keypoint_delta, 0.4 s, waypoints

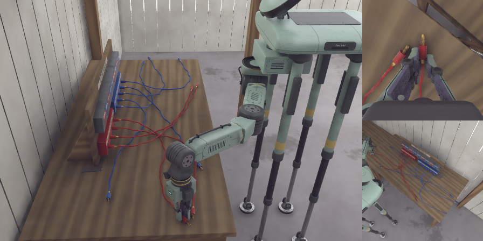R 14 917 803, 3 100 -4, -80 0 -59, 12. Base. Camera 938, 1 56 83, 100 -1 0

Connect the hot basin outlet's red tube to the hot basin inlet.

R443413591490499486504499513 B500500500
